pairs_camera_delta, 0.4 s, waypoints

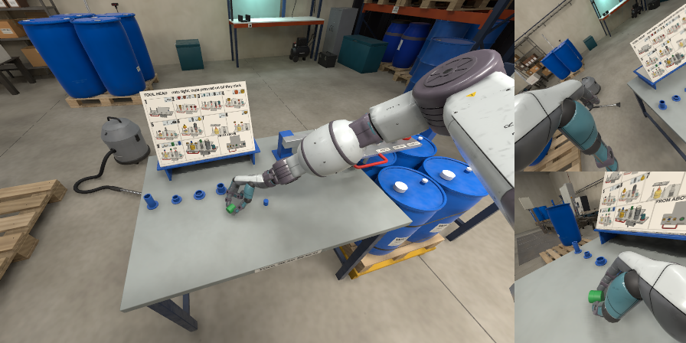R -95 133 750, -47 87 15, -73 -48 49, 10, tips 21 35 153, 24 77 154, 9 54 84. L -648 -32 340, 0 72 70, 25 68 -69, 119, tips 21 14 152, 30 -130 154, 6 -130 154. Base. Head -14 44. Camera 647, 0 -72 -69

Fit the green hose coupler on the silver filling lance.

R: position x=+0 y=-5 z=-6 rotation rx=+5.7 ry=+3.5 rz=-4.2 grip=-10 thumb thumb_x=+2 thumb_y=+16 thumb_z=-4 index index_x=+2 index_y=-15 index_z=-5 middle middle_x=+0 middle_y=+1 middle_z=-4 | L: position x=+0 y=+0 z=+0 thumb thumb_x=+0 thumb_y=+0 thumb_z=+0 | base forward=+0 left=+0 turn_left=+0.0
